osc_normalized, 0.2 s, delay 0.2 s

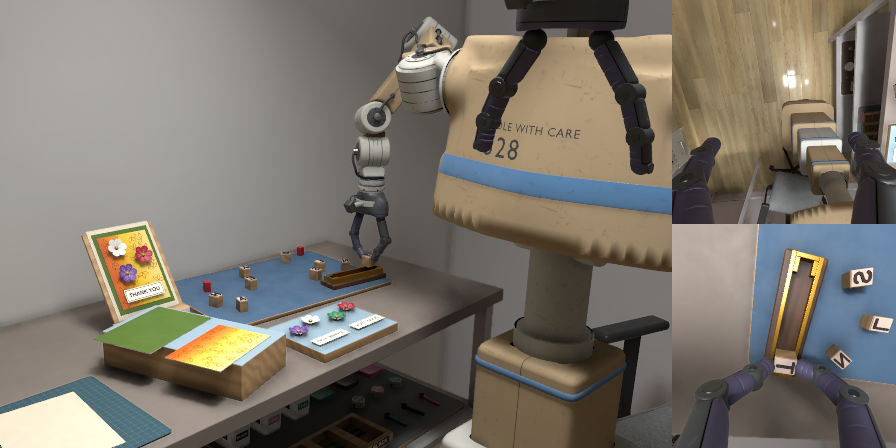R -88 -515 66, 0 0 -100, 9 -100 0, 18, tips 0 -17 146, 0 18 146. L 440 213 436, 0 0 -100, 0 -100 0, 126, tips 0 75 146, 0 -74 147. Base. Camera 975 509 511, -66 -71 -25, -73 68 2

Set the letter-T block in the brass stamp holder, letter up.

[-0.003, 0.000, -0.001, 0.000, 0.000, 0.000, 0.94, 0.000, 0.000, 0.000, 0.000, 0.000, 0.000, 0.000, 0.000, 0.000, 0.000, 0.000, 0.000, -1.00, 0.000, 0.000, 0.000, 0.000, 0.000, 0.000, 0.000, 0.000, 0.000]
